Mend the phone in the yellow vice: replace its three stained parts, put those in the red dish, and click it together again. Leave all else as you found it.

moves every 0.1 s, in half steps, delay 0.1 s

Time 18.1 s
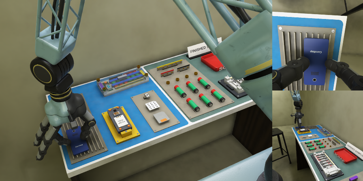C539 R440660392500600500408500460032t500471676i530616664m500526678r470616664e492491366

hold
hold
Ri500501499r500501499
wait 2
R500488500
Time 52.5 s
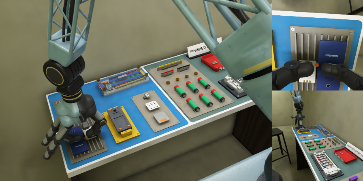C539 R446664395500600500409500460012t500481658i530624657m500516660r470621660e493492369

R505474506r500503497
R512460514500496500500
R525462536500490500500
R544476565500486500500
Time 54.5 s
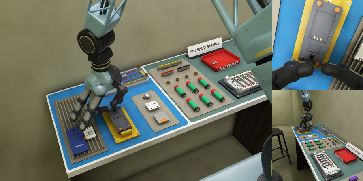C539 R465659423501600501422501438012t500481658i530625657m500516660r470625657e515492384

R500506500
hold
hold
Rt500502501m500498500
R500500500t500505501m500495500
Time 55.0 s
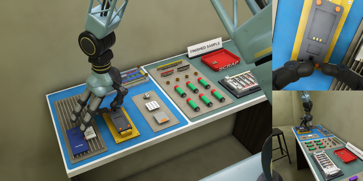C539 R465660423500600500422500438012t500481658i530625657m500516660r470625657e515493385

Rt500505500m500495500
R500502500t500505500m500495500
Rt500504500m500495500
R500500500t500504500m500495500
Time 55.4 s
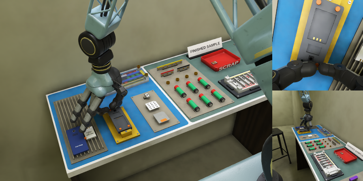C539 R465661423500600500422500438001t500486658i530625657m500511660r470625657e515494385

Rt500500498i500499501m500498498r500499501
Rt500504496i500495504m500492494r500494505
Rt500508493i500493506m500486490r500493506
Rt500510494i500492506m500485490r500492506
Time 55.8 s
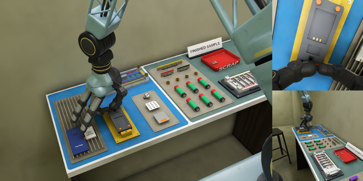C539 R465661423500600500422500438000t500486658i530622659m500509660r470622659e515494385

Rt500511494i500492506m500483490r500492506
Ri500492506r500492506
Rt500511493i500492505r500492505
Ri500492505m500483489r500492505
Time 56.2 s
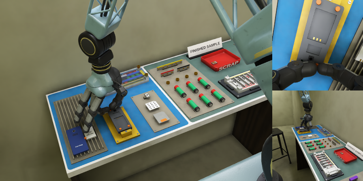C539 R465660423500600500422500438000t500486659i530612667m500509661r470612667e515494385

R500496500i500492505r500492505
R500494500i500492505r500492505
R500490500i500492505r500492505
R500488500i500493503r500493504
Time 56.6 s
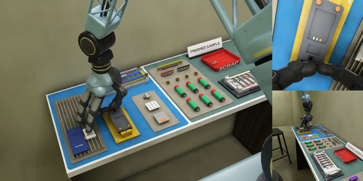C539 R465660423500600500422500438000t500486659i530602673m500509661r470602673e515493385

R500488500
R500490500
Ri500498501
hold
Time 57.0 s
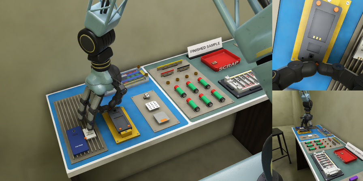C539 R465658423500600500422500438000t500486659i530596676m500509661r470597676e516492384

hold
R500498500t500510493m500485490
R500496500t500509494m500487491r500499500
R500494500t500508495m500488493
R501492498t500507495m500489493r500499500
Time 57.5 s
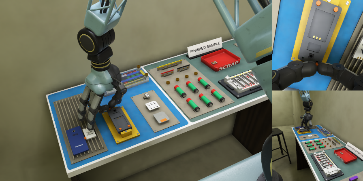C539 R465658423500600500422500438000t500486659i530595676m500509661r470596676e516492384

Rt500507496m500490494r500499500
R500494500t500506496m500491494
R493496492
R484498481500504500500m500492495
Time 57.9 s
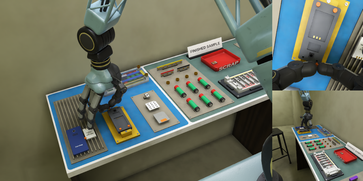C539 R465657423500600500422500438000t500486659i530595676m500509661r470595676e516491383

R472500464500508500500
R462500451500512500500
R453500440500514500500
R448500433500514500500e444490455
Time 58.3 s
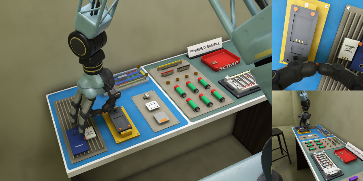C539 R459657415500600500418500443000t500486659i530595676m500509661r470595676e511490380

R444502431500512500500e442492454
R448504433500512500500e447498460
R460512450500514500500
R474518468500514500500
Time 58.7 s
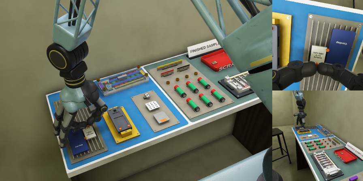C539 R447658400500600500412500452000t500486659i530595676m500509661r470595676e498489369

R486520485500512500500
R496518495500512500500
R500512500
R502506501
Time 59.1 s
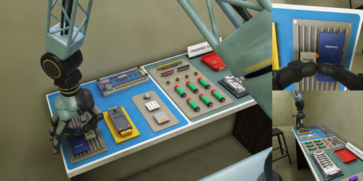C539 R445661398500600500409501459000t500486659i530595676m500509661r470595676e494491368

R502502501
hold
hold
hold
R500500500500502500500
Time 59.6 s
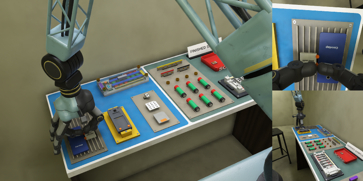C539 R445662398500600500409500459000t500486659i530595676m500509661r470595676e494491369

R498502499
R498504499
R500506500
R502506501
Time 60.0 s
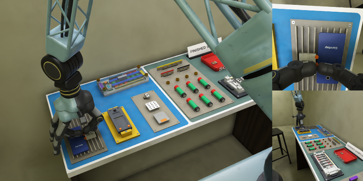C539 R445663398500600500408500460000t500486659i530595676m500509661r470595676e493492369

R500506500
R500506500
R500506500
R500506500
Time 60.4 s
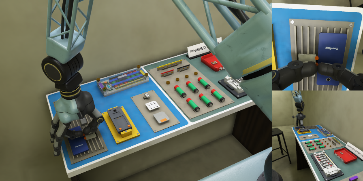C539 R445664398500600500408500460000t500486659i530595676m500509661r470595676e493493369

hold
hold
hold
hold
Rt500503498m500496498
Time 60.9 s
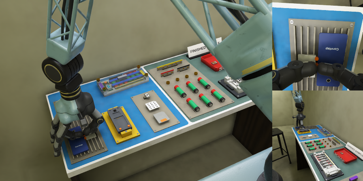C539 R445664398500600500408500460000t500486659i530595676m500509661r470595676e492493369

Rt500501500m500499500
Rt500499500m500501500
hold
Rt500498500m500502500
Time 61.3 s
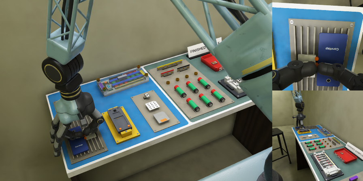C539 R445664398500600500408500460000t500486659i530595676m500509661r470595676e492493369

Rt500496500i500512494m500505500r500512494
Rt500494499i500519489m500507499r500520489
Rt500496499i500519488r500520488
Ri500516489m500503500r500516489
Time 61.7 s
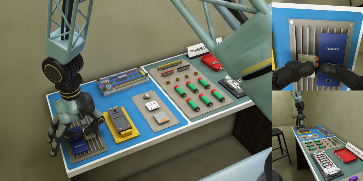C539 R445664398500600500408500460011t500481658i530611667m500516660r470612667e492493369

Ri500511492r500511491
Ri500508494r500507494
Ri500505496r500504496
hold
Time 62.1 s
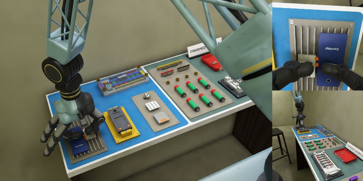C539 R445664398500600500408500460013t500481658i530623659m500517660r470623659e492493369

Ri500501499
Rt500501500
R503496500r500501500
R501488498
R504476501i500502498
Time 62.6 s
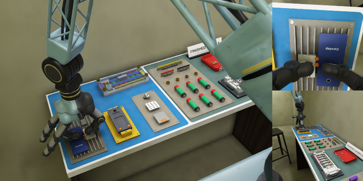C539 R445664398500600500408500460012t500481658i530623659m500517660r470625657e492493369

R512464501
R534462505
R564474508i500503497
R584488511
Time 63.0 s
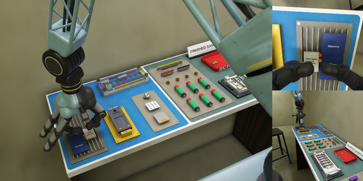C539 R448658399500600501408501460012t500481657i530623659m500517660r470625657e497488368

R593498512
R594500511498500499500
R593500509
R583500510
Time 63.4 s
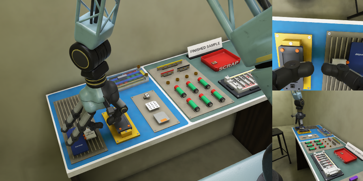C539 R466657401500600500408500460012t500481658i530622659m500517660r470625657e508483370

R564500508
R542502504
R525502504
R514504501
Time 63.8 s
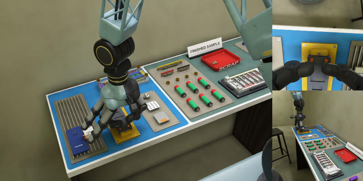C539 R480657402500600500408500460012t500481658i530622659m500517660r470625657e516481372

R507504500
R500504500
hold
hold
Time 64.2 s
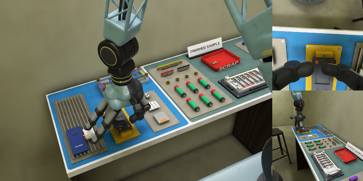C539 R482657403500600500408500460012t500481658i530622659m500517660r470625657e516481373

hold
R503506500
R503512500
R502514501
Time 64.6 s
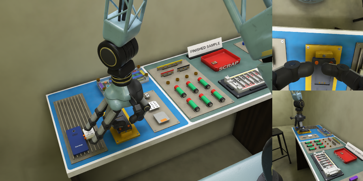C539 R482658402501600500408500460012t500481658i530622659m500517660r470625657e516482373

R502512501
hold
R500502500
hold
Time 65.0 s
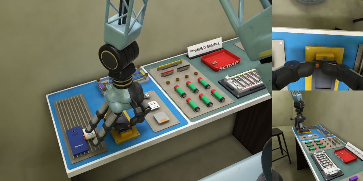C539 R482660403501600500408500460012t500481658i530622659m500517660r470625657e515483374

Rt500503500i500502498m500496500
Rt500505500m500495500
R500502500m500495500
Rt500504500i500503497m500495500
Rt500504500m500495500
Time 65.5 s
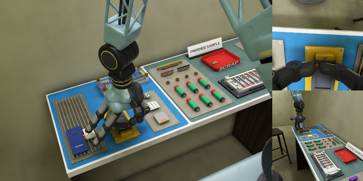C539 R482660403501600500408500460004t500485658i530621660m500512660r470625657e514483374

Rt500499500m500499499
Rt500502498i500502498m500495496r500498502
Rt500506495i500498501m500489492r500494505
Rt500509494i500494504m500485490r500492507
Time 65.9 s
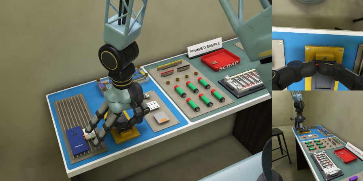C539 R482661403501600500408500460000t500486658i530620661m500509660r470624657e514483374

Ri500494505r500492506
Rt500510494i500496503m500484490r500492506
Ri500498501r500492506
Ri500498501r500492505
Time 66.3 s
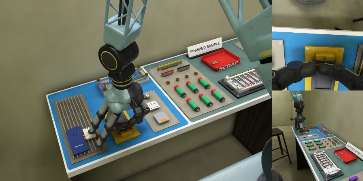C539 R482661403501600500408500460000t500486658i530610669m500509659r470614665e514484374

R500498500r500492505
R500494500
R502492501r500493504
R502490501
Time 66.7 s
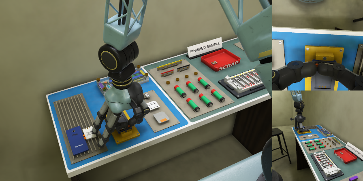C539 R482660403501600500408500460000t500486658i530604673m500509660r470606671e514483374

R500488500
R500488500t500511493i500504497m500483490r500497501
hold
Rr500497501
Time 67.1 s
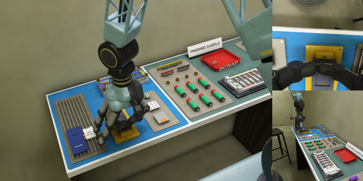C539 R482658403500600500408500460000t500486658i530603673m500509660r470600674e516482373

Rr500496502
hold
hold
R501498498t500510494m500486491
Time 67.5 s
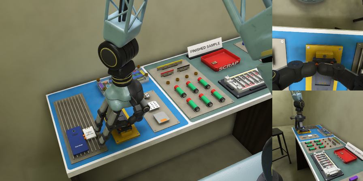C539 R482658403501600500408500460000t500486658i530601674m500509660r470595676e516482373

R501496498t500509495m500488493
R500494500t500508495m500489493
R500494500t500507496m500490494
R500494500
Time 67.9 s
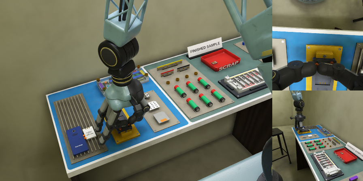C539 R482658403501600500408500460000t500486658i530601674m500509660r470595677e516481373

R498494499t500506496m500491495
R486496499
R470498500m500492495
R446500499
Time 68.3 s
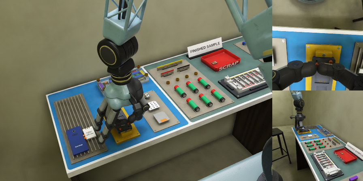C539 R480657403500600500408500460000t500486658i530601674m500509660r470595677e515481372

R427500498
R410500497m500492496
R400500497
R395500497
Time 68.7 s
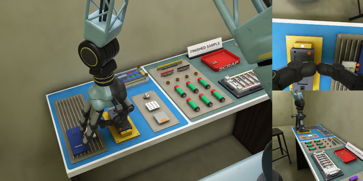C539 R467657402501600500408501460000t500486658i530601674m500509660r470595677e509484371

R398504496
R420510497
R447520498
R476522499500500503500
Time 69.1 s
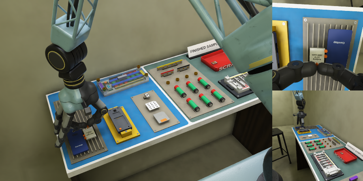C539 R447658401501600500408501460000t500486658i530601674m500509660r470595677e498489370

R493518500
R502512501
hold
R500504500
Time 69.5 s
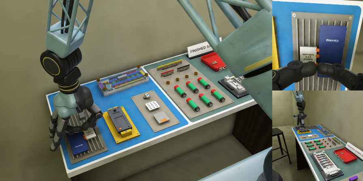C539 R444661401500600500408500460000t500486658i530601674m500509660r470595677e495493371

hold
hold
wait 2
R500502500
R500504500
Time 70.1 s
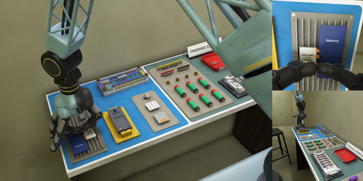C539 R444662401500600500408500460000t500486658i530601674m500509660r470595677e495493371

R500504500
R500504500501500498500
R501506498
R501508498
